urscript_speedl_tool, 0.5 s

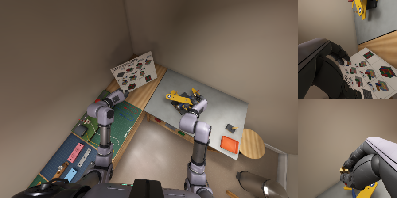R 287 573 245, -1 56 83, 97 -20 14, 0, tips 15 38 124, 21 53 126, 5 53 125, -11 45 120, -28 49 110. L -206 643 288, -21 67 71, -96 0 -28, 70, tips 15 -4 124, 24 -89 126, 5 -89 125, -11 -40 66, -27 -38 59. Base. Camera 984, 0 93 36, 100 0 0

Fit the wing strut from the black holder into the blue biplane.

speedl(in_tool([0.000, 0.000, 0.000, 0.00, 0.00, 0.00]), a=5) # right
rq_move(255) # right
set_thumb([0.000, 0.000, 0.000]) # right
set_index([0.000, 0.000, 0.000]) # right
set_middle([0.000, 0.000, 0.000]) # right
set_ring([0.000, 0.000, 0.000]) # right
set_little([0.000, 0.000, 0.000]) # right
speedl(in_tool([0.000, 0.000, 0.000, 0.00, 0.00, 0.00]), a=5) # left
rq_move(68) # left
set_thumb([0.000, 0.000, 0.000]) # left
set_index([0.000, 0.000, 0.000]) # left
set_middle([0.000, 0.000, 0.000]) # left
set_ring([0.000, 0.000, 0.000]) # left
set_little([0.000, 0.000, 0.000]) # left
set_base([0.018, -0.113, -0.221])
